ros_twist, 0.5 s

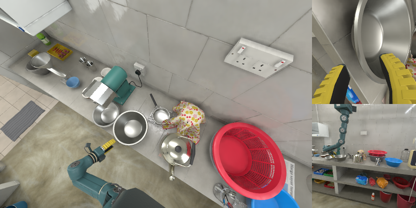R 96 298 139, 70 -12 -71, 70 -12 71, 51. Base. Camera 248 28 936, 31 18 -93, 50 -87 0

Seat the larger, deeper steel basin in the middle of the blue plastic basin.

twist: {linear: {x: 0.080, y: -0.017, z: -0.101}, angular: {x: 0.00, y: 0.00, z: 0.00}}
gripper: {position: 0.050}
cmd_vel: {linear: {x: 0.000, y: 0.000}, angular: {z: 0.000}}
